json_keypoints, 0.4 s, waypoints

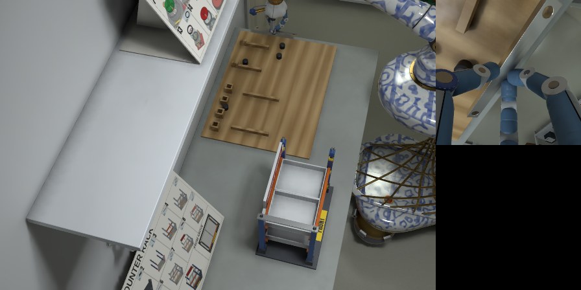R 655 -216 59, 0 0 -100, 0 -100 0, 7, tips 0 -19 145, 4 5 146, -8 5 145. Base. Camera 307 1340 1684, 21 -50 -84, -96 -28 -8
{"arm": {"points": [654.8, -215.6, 178.7, 655.3, -202.2, 58.7, 655.4, -229.5, 58.8], "thumb": [0.0, -19.1, 145.5], "index": [4.0, 5.3, 145.6], "middle": [-7.5, 5.3, 145.1]}, "base": [0.0, 0.0, 0.000]}

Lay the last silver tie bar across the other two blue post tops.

{"arm": {"points": [618.9, -138.7, 224.5, 614.8, -123.8, 105.1, 622.7, -142.2, 104.2], "thumb": [0.0, -9.7, 142.3], "index": [-6.7, -3.9, 137.6], "middle": [2.2, -1.8, 138.9]}, "base": [0.0, 0.2, 0.000]}
